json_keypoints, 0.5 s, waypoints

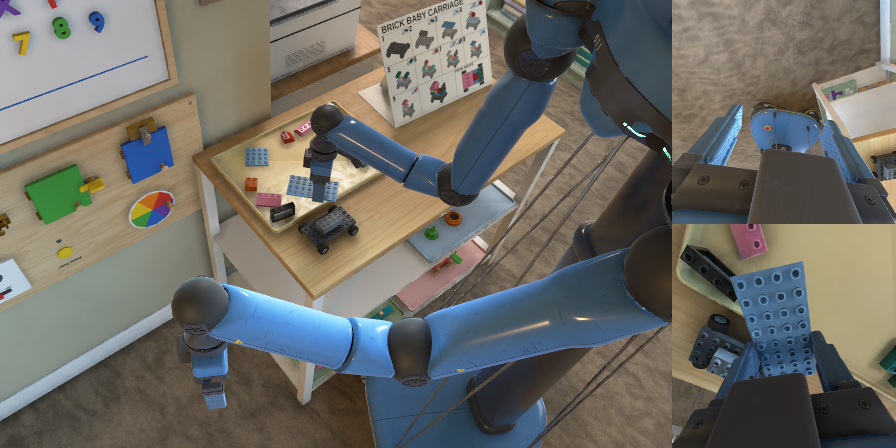R 374 -429 76, 1 0 -100, -28 -96 0, 63. L 635 111 261, 0 0 -100, 0 -100 0, 94. Base. Camera 568 489 1155, -16 -59 -79, -98 15 8
{"right": {"points": [373.0, -429.5, 195.6, 385.8, -389.6, 75.8, 362.3, -469.2, 75.5]}, "left": {"points": [634.9, 110.7, 381.4, 634.8, 53.7, 261.4, 634.8, 167.7, 261.4]}, "base": [0.0, 0.0, 0.000]}

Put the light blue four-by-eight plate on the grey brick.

{"right": {"points": [362.9, -381.1, 198.5, 345.4, -348.9, 78.5, 380.5, -413.1, 78.5]}, "left": {"points": [635.3, 110.6, 381.1, 635.2, 53.6, 261.1, 635.2, 167.6, 261.1]}, "base": [0.0, -0.1, 0.000]}
